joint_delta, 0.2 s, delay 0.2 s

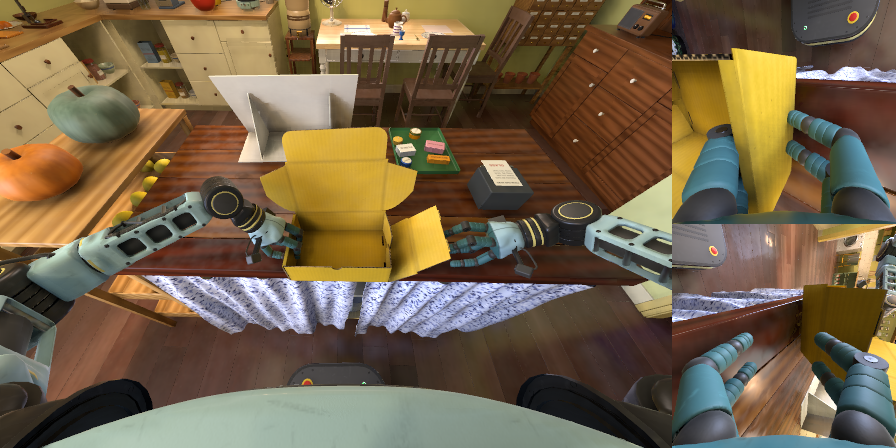R joints 57 88 -83 102 149 -63 -103, 389 -277 961, 4 85 -52, 4 52 85, 63, tips 18 -40 131, 19 40 131, -19 40 131, -19 -40 131. L joints 50 54 -63 114 86 -70 -43, 412 103 922, -3 -49 -87, 5 87 -49, 4, tips 18 10 127, 19 -11 128, -19 -10 129, -19 9 125. Torso joints 734. Base. Head -1 54. Camera 125 -1 1425, 59 -1 -81, -1 -100 0

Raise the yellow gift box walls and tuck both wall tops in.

R477469500514555534469501t500500500i500500500m500501500r500499500 L497495498492502503492496t500483490i500532478m500536474r500473483 B500500500 E501500
